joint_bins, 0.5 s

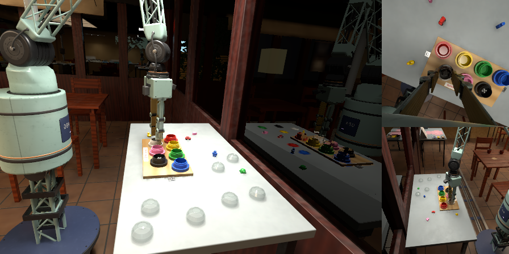R joints 20 38 132 0 10 -37, 558 -190 63, 0 0 -100, 29 -96 0, 44. Torso joints 220. Base. Camera 482 -1079 385, 24 92 -31, 97 -23 7

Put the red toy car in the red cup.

109 131 103 126 149 189 63 128 128 128 128
